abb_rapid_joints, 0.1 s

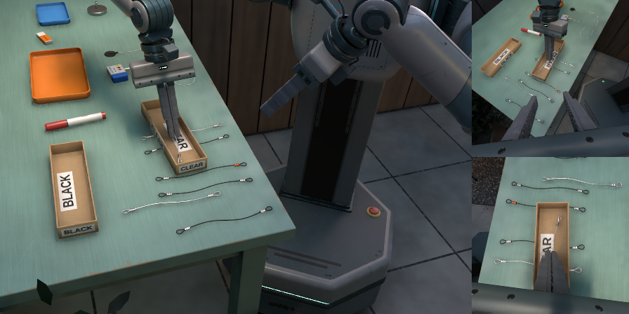R joints -44 100 38 142 -93 63 26, 411 -331 25, 20 24 -95, 57 -82 -9, 1. L joints 83 14 -54 106 -79 92 -13, 488 -97 214, -15 -52 -84, -96 28 0, 56. Torso joints 560. Camera 1271 17 741, -74 -17 -65, -28 96 6
T_ROB_R: MoveAbsJ [-43.7,100.1,38.4,141.8,-92.9,62.6,25.6], vmax, fine, tool0;
T_ROB_R: g_MoveTo 0.7;
T_ROB_L: MoveAbsJ [82.9,13.9,-54.4,105.6,-79.3,92.3,-13.2], vmax, fine, tool0;
T_ROB_L: g_MoveTo 55.5;
Set_torso [559.9];

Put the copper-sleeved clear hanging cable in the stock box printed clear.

T_ROB_R: MoveAbsJ [-43.8,100.3,38.4,141.8,-92.9,62.5,25.6], vmax, fine, tool0;
T_ROB_R: g_MoveTo 20.7;
